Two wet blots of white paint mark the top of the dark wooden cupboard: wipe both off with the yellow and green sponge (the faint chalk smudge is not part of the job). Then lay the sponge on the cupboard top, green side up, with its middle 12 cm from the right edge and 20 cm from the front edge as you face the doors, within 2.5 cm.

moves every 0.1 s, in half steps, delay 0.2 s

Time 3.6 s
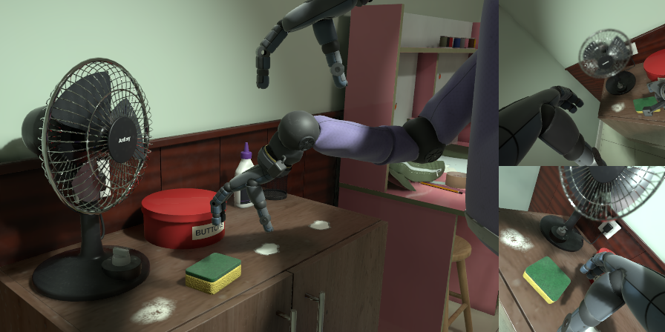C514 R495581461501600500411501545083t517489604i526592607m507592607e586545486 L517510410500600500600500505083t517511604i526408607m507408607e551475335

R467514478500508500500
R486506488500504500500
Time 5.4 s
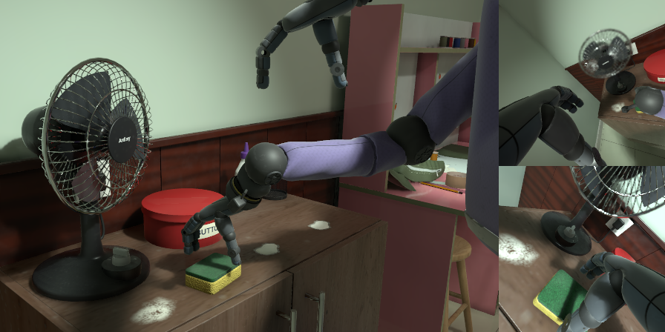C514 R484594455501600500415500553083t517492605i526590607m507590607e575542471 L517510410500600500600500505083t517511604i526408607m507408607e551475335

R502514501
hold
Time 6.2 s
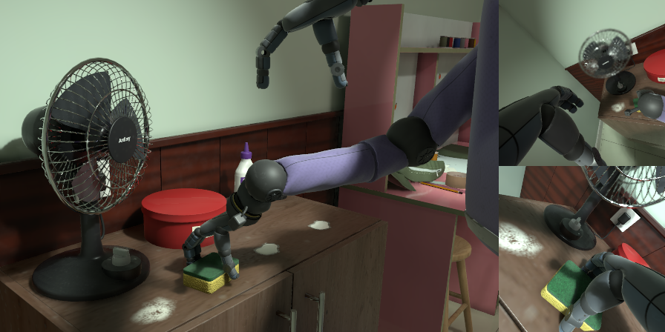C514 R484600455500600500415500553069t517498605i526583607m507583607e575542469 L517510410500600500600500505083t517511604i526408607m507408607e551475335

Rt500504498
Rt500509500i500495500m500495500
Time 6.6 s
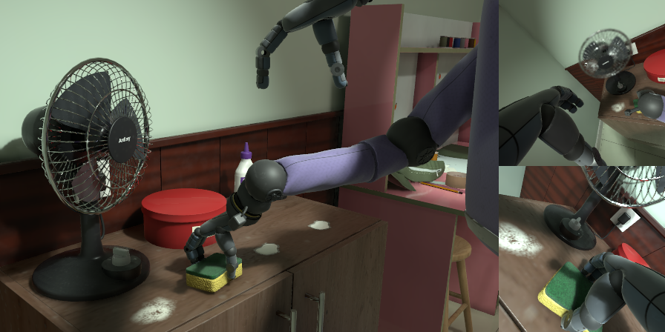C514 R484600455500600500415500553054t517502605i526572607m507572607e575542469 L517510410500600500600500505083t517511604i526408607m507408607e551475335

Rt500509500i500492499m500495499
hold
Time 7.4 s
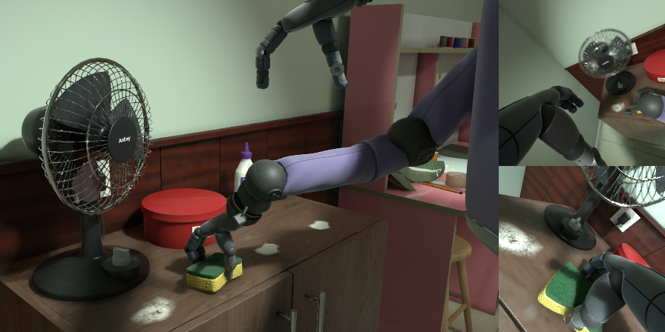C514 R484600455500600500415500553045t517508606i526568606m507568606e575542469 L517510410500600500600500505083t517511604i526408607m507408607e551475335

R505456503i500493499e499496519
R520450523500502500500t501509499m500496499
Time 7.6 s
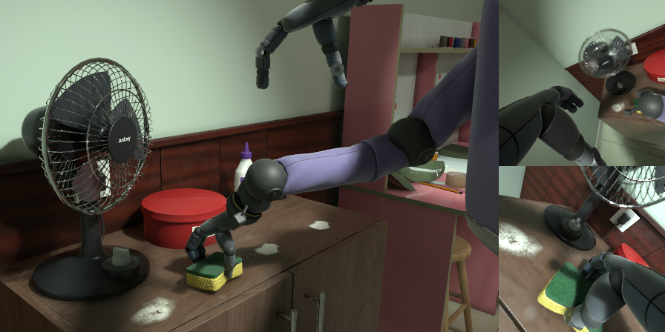C514 R484599455500600500415500553043t517509606i526567606m507567606e575542469 L517510410500600500600500505083t517511604i526408607m507408607e551475335

R535454548500506500500
R551476568500510500500t500508499
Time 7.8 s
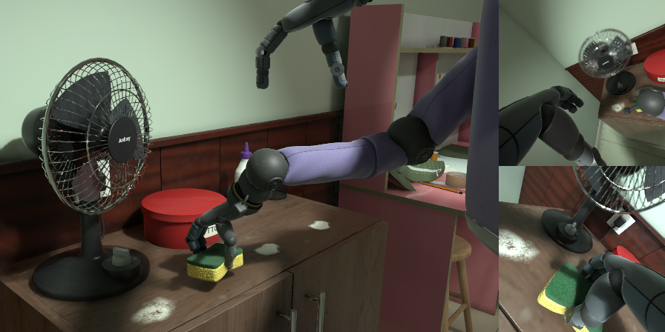C514 R484594456500600500415500553042t517509606i526567606m507567606e575542471 L517510410500600500600500505083t517511604i526408607m507408607e551475335

R559496581500510500500t500506500m500497500 L503498499
R561506585500510500500t500504500i500496500
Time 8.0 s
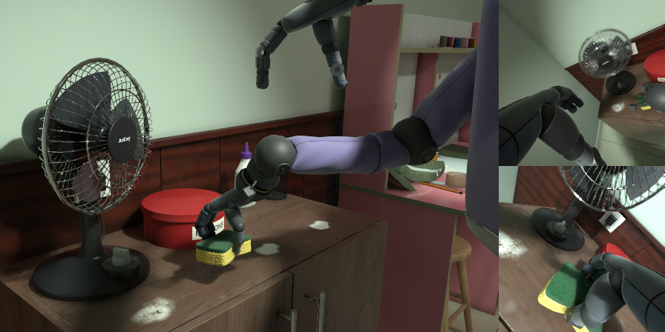C514 R489590462500600500417500556041t517510606i526566606m507566606e579543477 L517510410500600500600500505083t517511604i526408607m507408607e551475335

R560506583500512500500t500503500
R558506578500512500500t500503500i500497500m500498500
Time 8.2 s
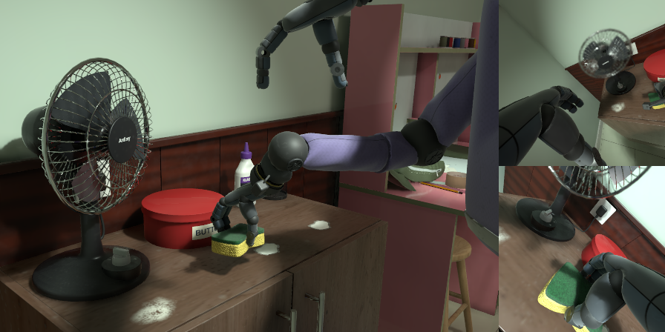C514 R496590471500600500419500559041t517509606i526566606m507566606e585545483 L517510410500600500600500505083t517511604i526408607m507408607e551475335

R555504573500510500500e549494552
R542502555502506501500t500504500
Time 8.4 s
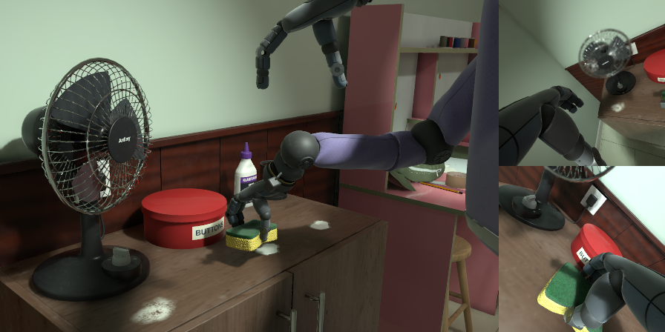C514 R502591481500600500422500562043t517508606i526567607m507567607e592546490 L517510410500600500600500505083t517511604i526408607m507408607e551475335

R527500535501504498500t500505500
R513498516t500507500i500495499m500497499
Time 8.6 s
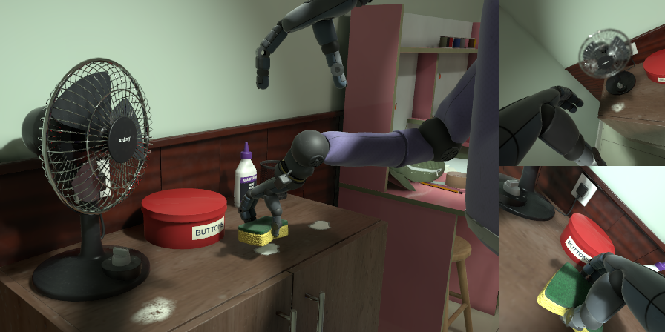C514 R508592488500600500424500565044t516507606i526567607m507567607e598546496 L517510410500600500600500505083t517511604i526408607m507408607e551475336

R505498503t501509500i500494499m500496499
hold
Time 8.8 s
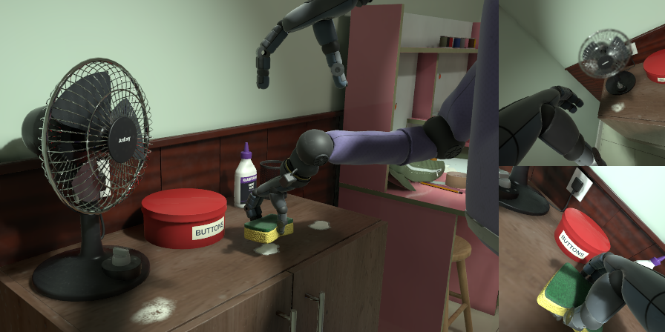C514 R510592492500600500425500566045t516507606i526567607m507567607e601545499 L517510410500600500600500505083t517511604i526408607m507408607e551475336

Rt501509499
hold
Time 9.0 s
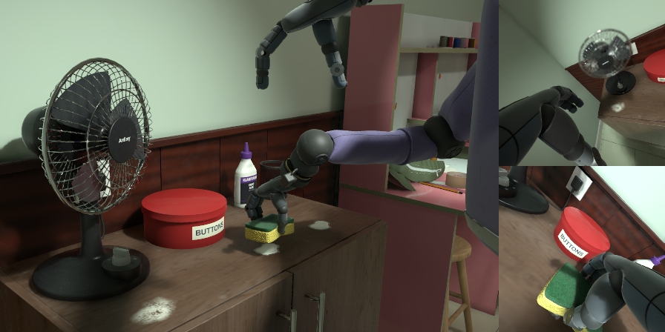C514 R510592492501600500425500566043t517507606i526566607m507566607e601545499 L517511410500600500600500505083t517511604i526408607m507408607e551475335

Rt500506499i500496499
Rt500505500m500498499
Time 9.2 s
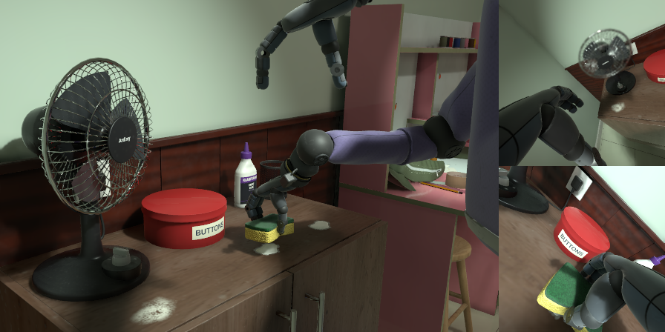C514 R510592492501600500425500566042t517509606i526566607m507566607e601545499 L517511410500600500600500505083t517511604i526408607m507408607e551475335

R502496497t500504500i500497499
Rm500498500
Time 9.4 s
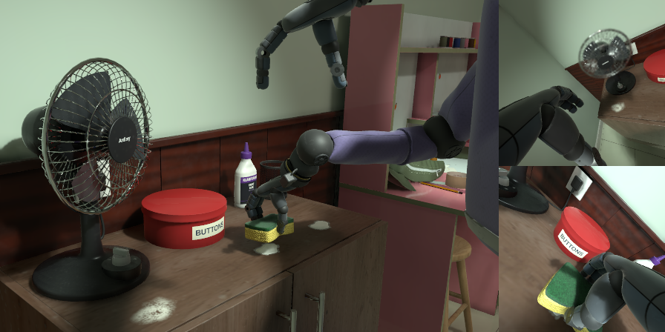C514 R510592492501600500425500566042t517508605i526566607m507566607e601545499 L517511410500600500600500505083t517511604i526408607m507408607e551475336

Rt500504500i500497500
Ri500497500
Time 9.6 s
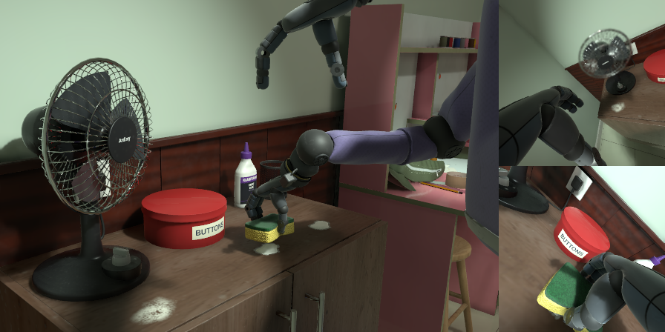C514 R510592492501600500425500566043t517507605i526567607m507567607e601545499 L517510410500600500600500505083t517511604i526408607m507408607e551475336

hold
R502510497t500506500
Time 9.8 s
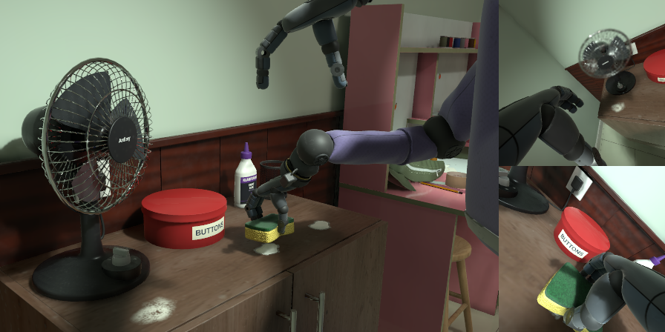C514 R510592492501600500425500566044t517507605i526567607m507567607e601545499 L517510410500600500600500505083t517511604i526408607m507408607e551475336

R502532497i500496499
R502544497t500507500i500495499m500496499
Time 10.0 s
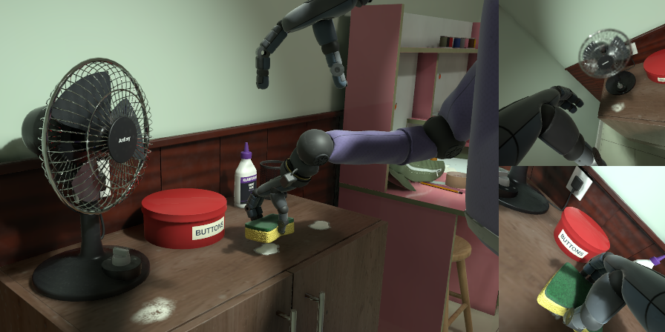C514 R510592492500600500425500566045t517506605i526567607m507567607e601545499 L517510410500600500600500505083t517511604i526408607m507408607e551475335

R501540498
R502524501501500503500
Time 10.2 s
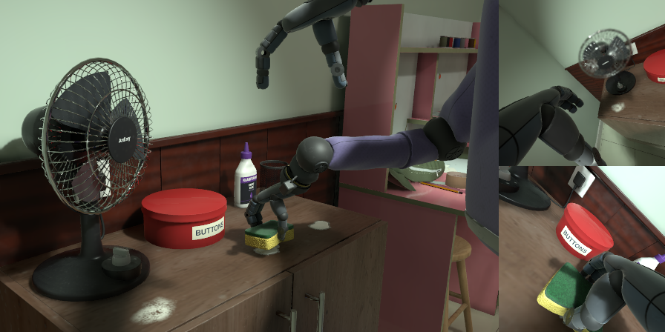C514 R510597491501600500425501566045t517507605i526567607m507567607e601546498 L517510410500600500600500505083t517511604i526408607m507408607e551475335

R505508503
hold
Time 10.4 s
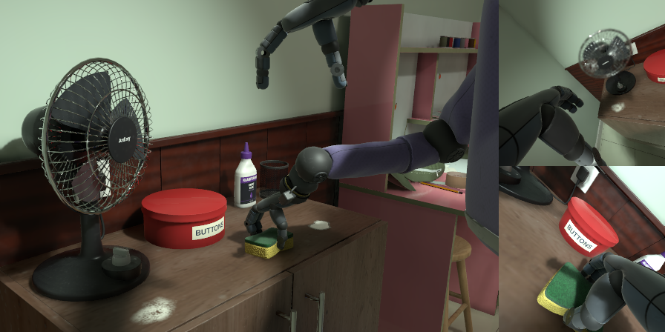C514 R510601491500600500425500566044t517507605i526566607m507566607e601546496 L517510410500600500600500505083t517511604i526408607m507408607e551475335

R503502502t500506500i500497500m500498500
R500502500
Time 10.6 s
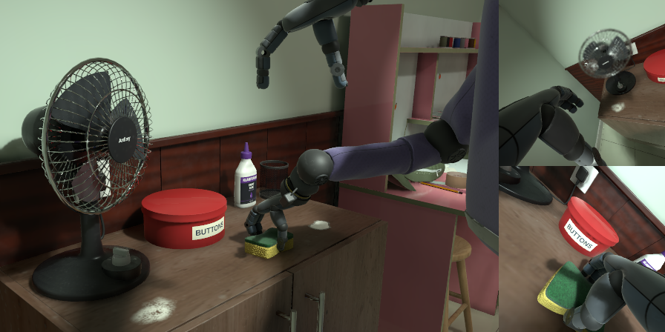C514 R510602492499600500425499566044t517507605i526566607m507566607e602547496 L517510410500600500600500505083t517511604i526408607m507408607e551475335

R494500494
R492500487t500505500
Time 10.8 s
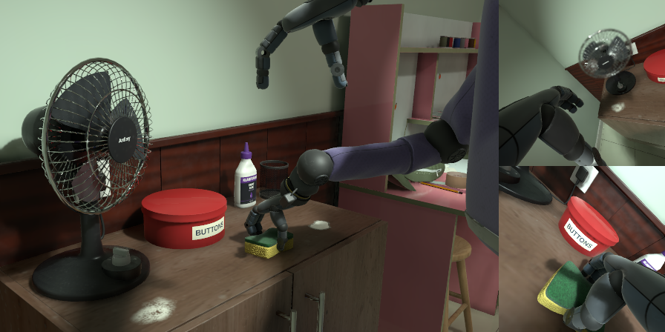C514 R510602492499600500425499566044t517507605i526566607m507566607e602547496 L517510410500600500600500505083t517511604i526408607m507408607e551475336

R492500483i500498500
R495498482
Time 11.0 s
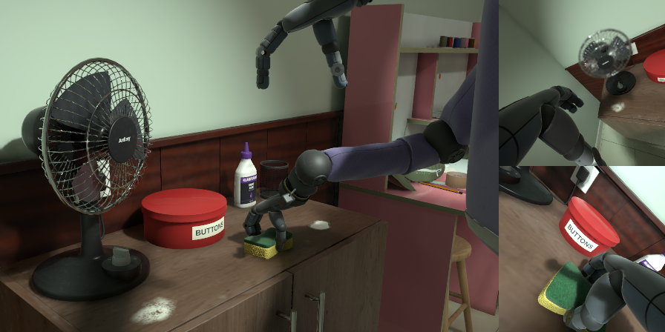C514 R509602491500600500425499566044t516507605i526566607m507566607e601547495 L517510410500600500600500505083t517511604i526408607m507408607e551475336

R500498486
R511500495t501505500
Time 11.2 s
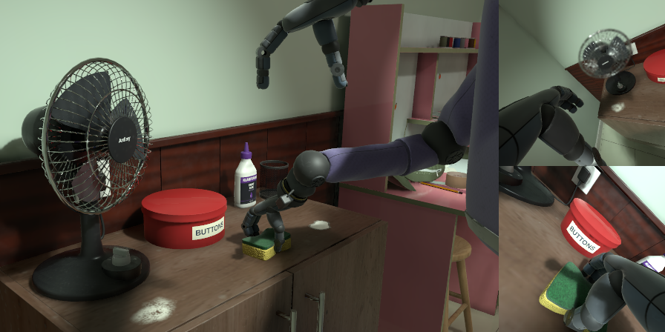C514 R508602489500600500425499566044t516506605i526566607m507566607e599547494 L517511410500600500600500505083t517511604i526408607m507408607e551475336

R521500505
R528500516
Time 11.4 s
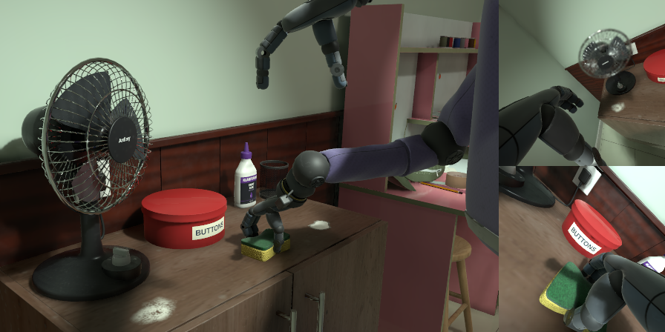C514 R508602489499600500425499566044t516506605i526567607m507567607e599547494 L517511410500600500600500505083t517511604i526408607m507408607e551475336

R532500528t500507500i500496499
R526500532i500495499
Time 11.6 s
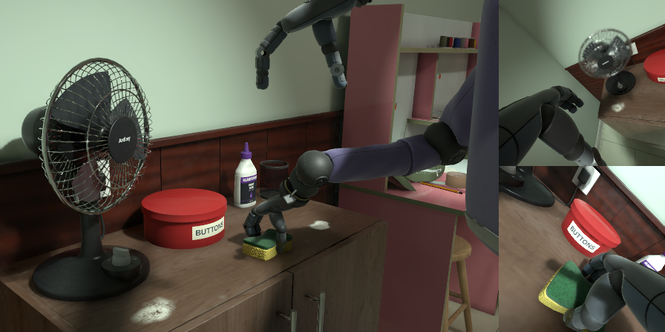C514 R510602490499600500425499566045t517506605i526567607m507567607e601547495 L517511410500600500600500505083t517511604i526408607m507408607e551475336

R515500527t500508500
R500500517
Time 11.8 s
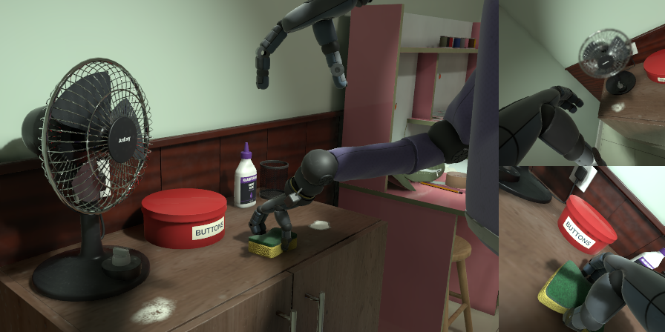C514 R513602493499600500425499566045t517506605i526567607m507567607e604547497 L517510410500600500600500505083t517511604i526408607m507408607e551475335

R484500502t500507500e478496497
R473498482i500497500
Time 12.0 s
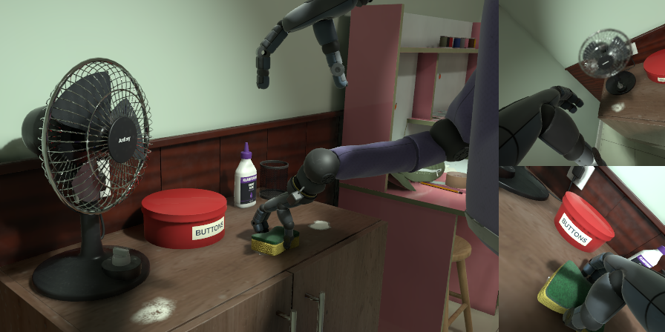C514 R514602496499600500425499566044t517507605i526566607m507566607e605546499 L517510410500600500600500505083t517511604i526408607m507408607e551475335

R463498465t500506500
R465500452t500505500i500498500
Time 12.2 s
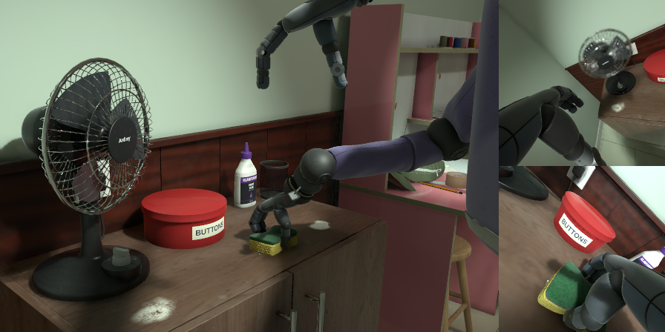C514 R510602495500600500425499566043t517507605i526566607m507566607e602546498 L517510410500600500600500505083t517511604i526408607m507408607e551475336

R472498448
R487498458
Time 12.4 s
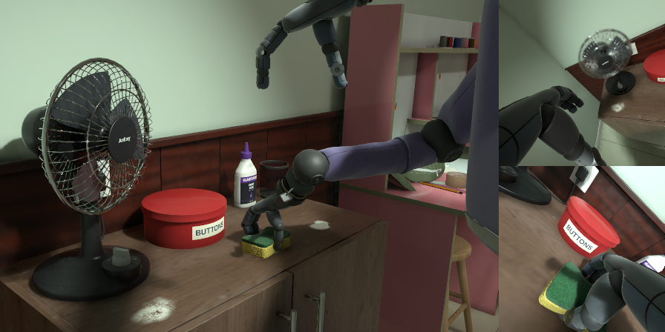C514 R507602491500600500425500566043t516507605i526566607m507566607e600546496 L517510410500600500600500505083t517511604i526408607m507408607e551475336

R507498476t501504500
R530498498
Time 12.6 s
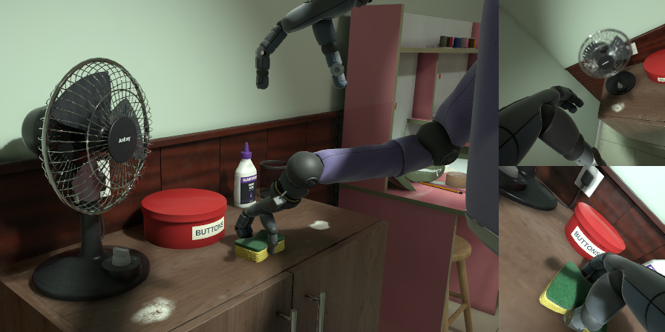C514 R504602486500600500425499566044t516507605i526566607m507566607e596547492 L517511410500600500600500505083t517511604i526408607m507408607e551475336

R549500523
R556500545t500507500i500496499
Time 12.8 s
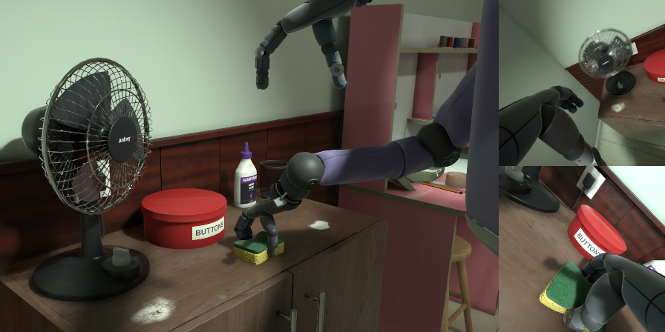C514 R506602485499600500425499566045t517506605i526567607m507567607e598548492 L517511410500600500600500505083t517511604i526408607m507408607e551475336

R554500560t500508500
R539500560i500495499m500497499e531482543
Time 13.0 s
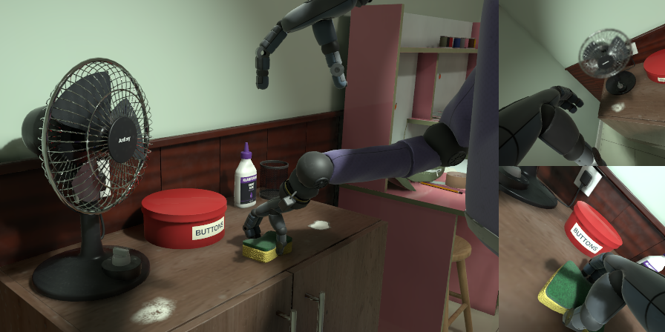C514 R511602488499600500425499566045t517506605i526567607m507567607e600548493 L517510410500600500600500505083t517511604i526408607m507408607e551475336

R518500546e512484529
R493500522
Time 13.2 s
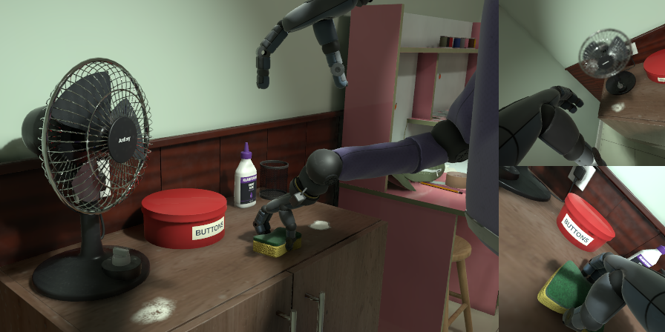C514 R516602495499600500425499566044t517506605i526566607m507566607e606547498 L517510410500600500600500505083t517511604i526408607m507408607e551475335

R470500494i500497500
R455498467t500507500
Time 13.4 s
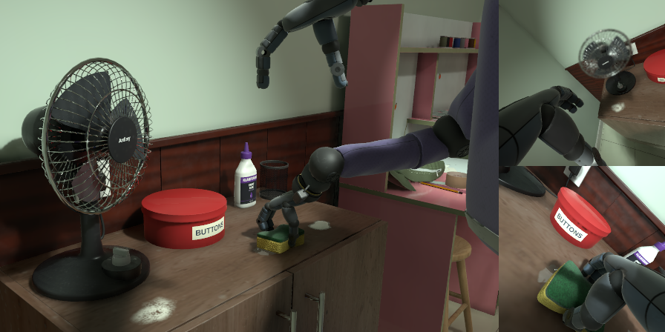C514 R516602499499600500425500566043t517506605i526566606m507566606e608545502 L517510410500600500600500505083t517511604i526408607m507408607e552475336

R446498444t500506500
R451498436i500498500
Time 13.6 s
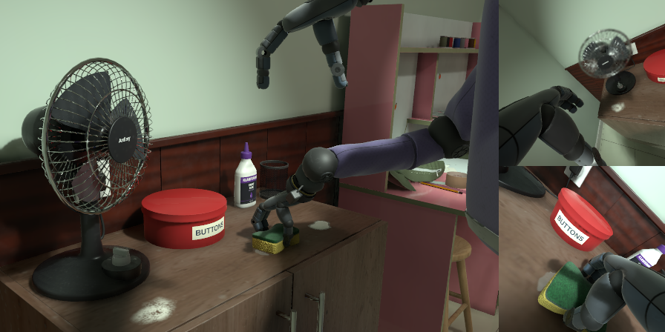C514 R512602497500600500425500566043t516507605i526565606m507565606e605545500 L517510410500600500600500505083t517511604i526408607m507408607e551475336

R466498439t501505500
R491498453
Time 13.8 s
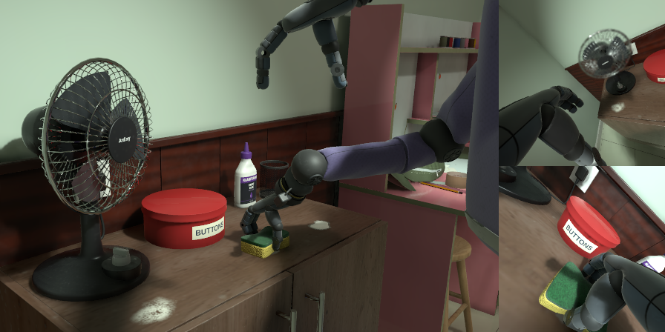C514 R506602491500600500425500566043t516507605i526566606m507566606e599546496 L517511410500600500600500505083t517511604i526408607m507408607e551475336

R514498476m500498500
R537500503t501507500i500496500
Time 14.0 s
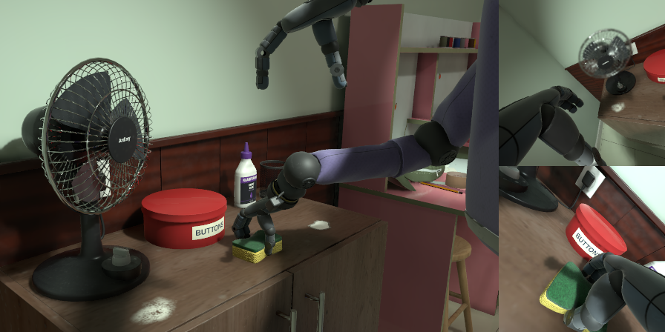C514 R503602486500600500425499566044t516507605i526566606m507566606e595547491 L517511410500600500600500505083t517511604i526408607m507408607e551475336

R552500530t500508500
R559500552t500508500i500495499m500496499e549490550
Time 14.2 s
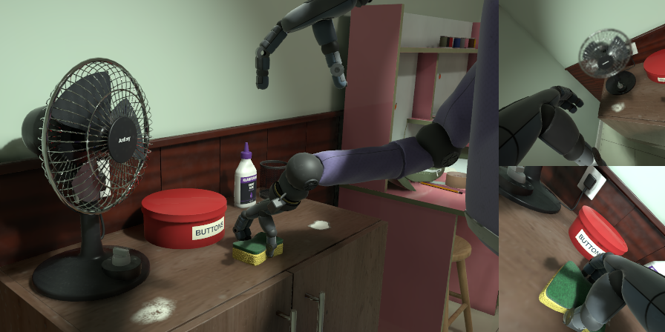C514 R506602484499600500425499566045t517507605i526567607m507567607e597548491 L517511410500600500600500505083t517511604i526408607m507408607e551475336

R556500564
R539500560t500506500i500496499
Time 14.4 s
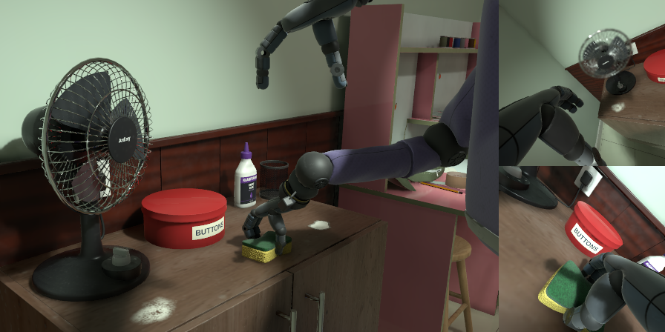C514 R510602488499600500425499566044t517507605i526567607m507567607e600548493 L517510410500600500600500505083t517511604i526408607m507408607e551475335

R519500544t500505500i500497500m500498500
R494500520i500498500
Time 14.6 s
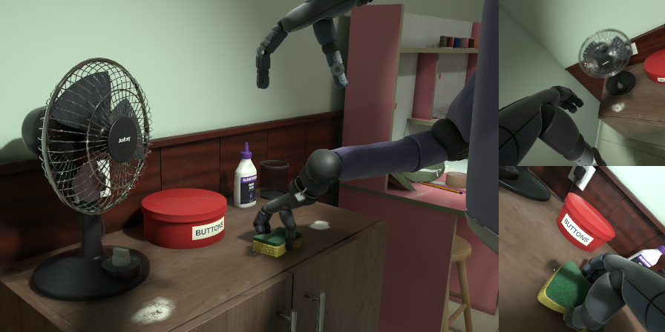C514 R516602495499600500425499566043t517507605i526566606m507566606e606546499 L517510410500600500600500505083t517511604i526408607m507408607e552475335

R470498494t499504500
R454498469
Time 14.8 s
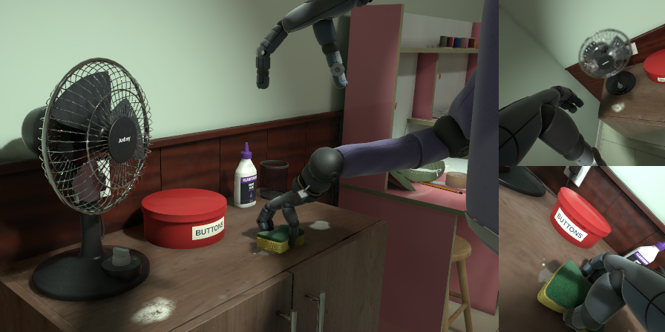C514 R516602499499600500425500566043t517507605i526566606m507566606e608545502 L517510410500600500600500505083t517511604i526408607m507408607e552475335

R445498446
R451498436t501507500i500497500
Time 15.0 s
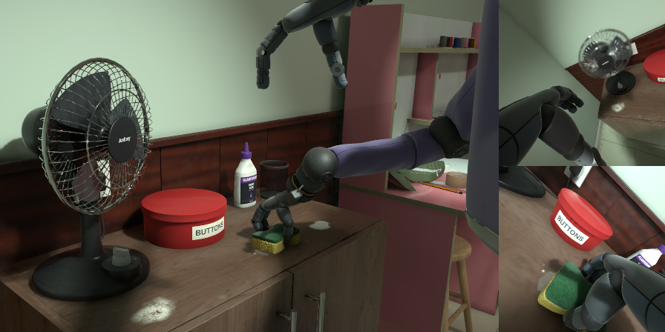C514 R512602497500600500425500566044t516506605i526566607m507566607e605545500 L517510410500600500600500505083t517511604i526408607m507408607e551475336

R468498437500500500500
R489498452t501508500
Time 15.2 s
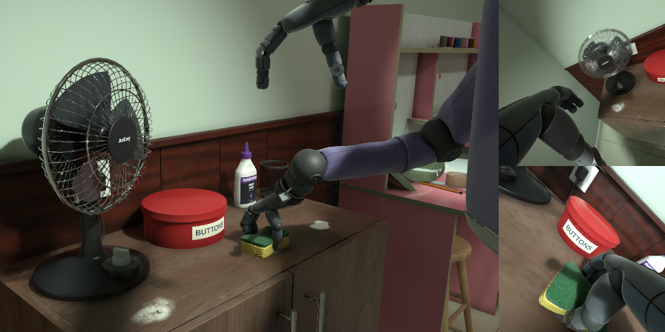C514 R505602490500600500425500566044t516506605i526566607m507566607e597546493 L517511410500600500600500505083t517511604i526408607m507408607e551475336

R512498475
R537500503t501506500
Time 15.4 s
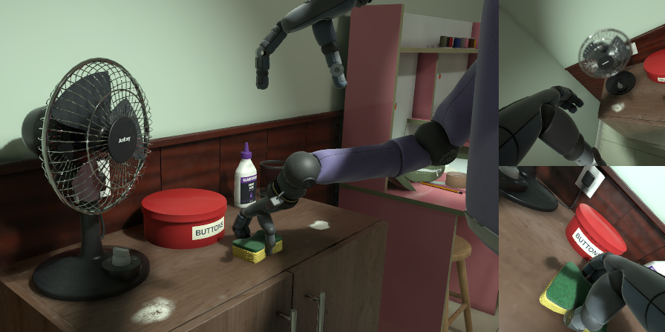C514 R503602485500600500425500566044t516506605i526566607m507566607e595547491 L517511410500600500600500505083t517511604i526408607m507408607e551475336

R554500531e544498539
R559500552t500504500i500497499
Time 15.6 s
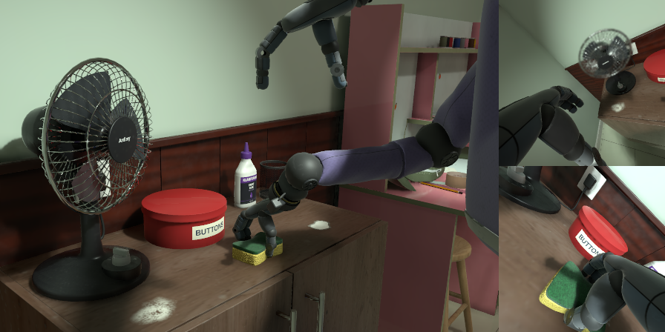C514 R505602484499600500425499566044t516507605i526567607m507567607e595547489 L517511410500600500600500505083t517511604i526408607m507408607e551475336

R556500564
R540500558
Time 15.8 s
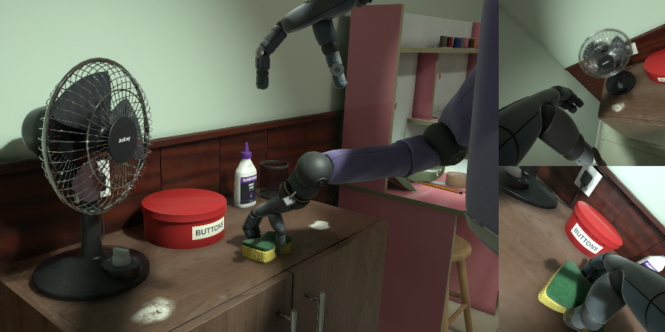C514 R510602488499600500425499566044t517507605i526567607m507567607e600547493 L517510410500600500600500505083t517511604i526408607m507408607e552475335

R519500544
R493500522t500507500i500496499
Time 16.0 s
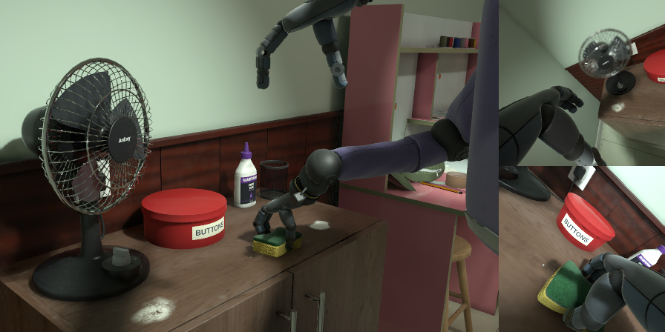C514 R516602495499600500425499566044t517506605i526566607m507566607e606546499 L517510410500600500600500505083t517511604i526408607m507408607e551475335

R470500494t500508500
R455498467t500509500m500497500
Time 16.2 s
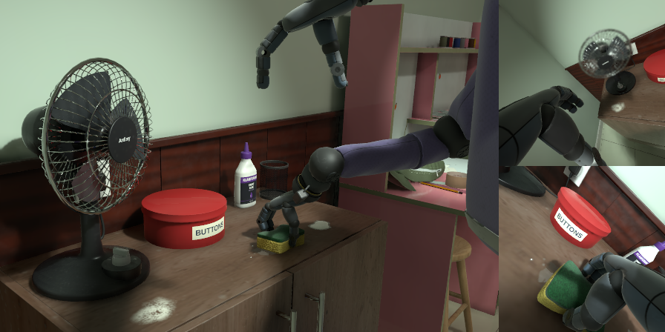C514 R516602499499600500425500566045t517506605i526566606m507566606e608545502 L517510410500600500600500505083t517511604i526408607m507408607e552475336

R446498444
R451498436t501508500m500498500
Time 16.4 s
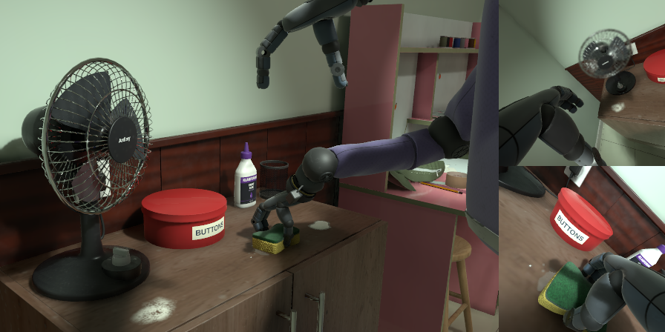C514 R512602497500600500425500566044t516506605i526566606m507566606e605545500 L517510410500600500600500505083t517511604i526408607m507408607e551475336

R466498439t501506500
R489498452i500497500
